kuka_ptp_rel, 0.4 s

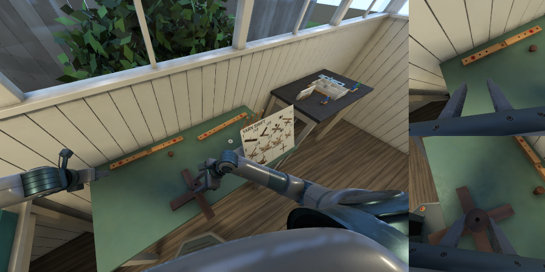R joints 15 34 -47 126 -136 79 -17, 405 -59 100, 12 48 -87, 97 -24 0, 55. L joints 87 69 -120 129 -146 56 79, 533 358 199, 50 -3 -87, -7 -100 0, 51. Torso joints 886. Base. Head -16 50. Camera 129 -20 807, 62 -18 -76, -27 -96 0

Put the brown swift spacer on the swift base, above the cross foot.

R: PTP_REL {A1 -0.15, A2 -0.06, A3 -0.11, A4 -0.33, A5 -0.18, A6 -0.31, A7 -0.20}
R: GRIP(44.7)
